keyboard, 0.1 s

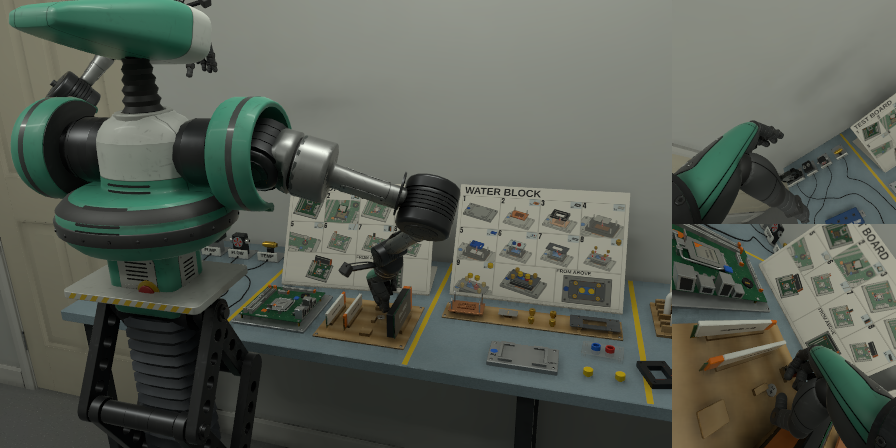R 79 704 1351, 13 99 3, -24 0 97, 10, tips 18 29 106, 18 65 108, 6 43 74, -10 41 66, -21 39 60. L -360 134 1641, 0 100 0, -33 0 -94, 96, tips 15 12 123, 21 -106 124, 4 -106 125, -13 -107 122, -28 -104 102. Base. Camera 735, -2 33 94, 100 5 0

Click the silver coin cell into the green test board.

R> f6 s1
